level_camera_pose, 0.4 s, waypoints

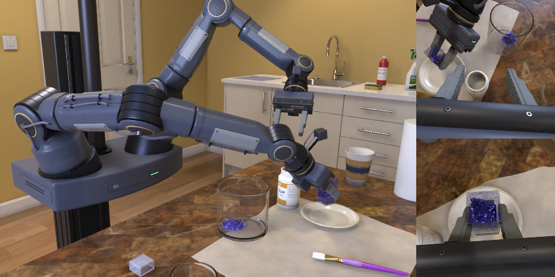R 314 374 869, 67 67 32, 46 -3 -89, 36. L 225 239 983, -25 70 -66, -93 0 36, 59. Camera 457, 0 26 97, 100 -1 0
R578593467567567532546497411036 L556560496475570434407500536059

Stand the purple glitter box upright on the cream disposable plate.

R583602470568565534546499411033 L556560496474570434407500536059
